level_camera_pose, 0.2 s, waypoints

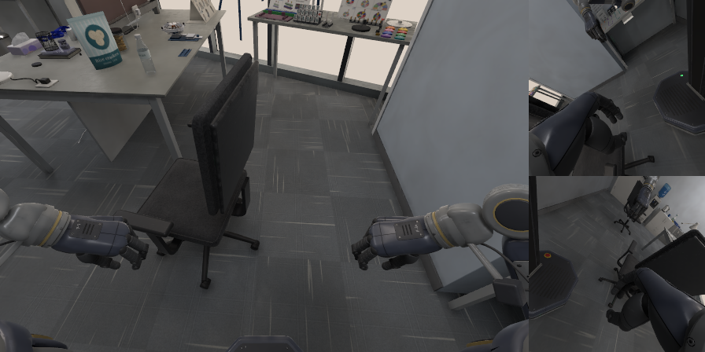R 229 469 180, 0 100 0, -98 0 18, 28, tips 15 25 124, 24 68 125, 6 68 125, -10 40 66, -22 39 60. L -287 468 181, 0 100 0, -98 0 -18, 24, tips 15 -27 124, 23 -66 125, 6 -67 125, -10 -40 66, -21 -39 59. Base. Head 0 48. Camera 621, 0 74 67, 100 0 0
R557617295500600500402500518028t500500500i500500500m500500500r500500500l500500500 L428617295500600500402500482024t500500500i500500500m500500500r500500500l500500500 B500500500 E500500

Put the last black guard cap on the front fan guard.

Rl501500500 L428617295500600500402500482025t500501500i500499500 B505534498 E499500
